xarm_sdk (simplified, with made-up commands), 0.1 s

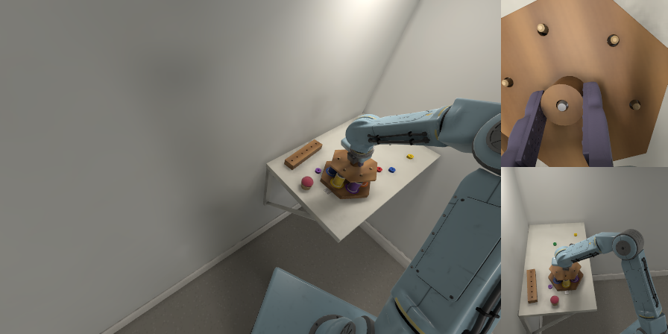R 613 59 125, 33 -27 -91, -65 -76 -1, 31. Base. Camera 10 218 656, 59 28 -76, 43 -90 0
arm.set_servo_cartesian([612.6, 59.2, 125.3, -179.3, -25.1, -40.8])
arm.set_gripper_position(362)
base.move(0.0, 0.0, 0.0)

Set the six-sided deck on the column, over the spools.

arm.set_servo_cartesian([612.6, 59.1, 120.1, -179.2, -25.1, -40.9])
arm.set_gripper_position(0)
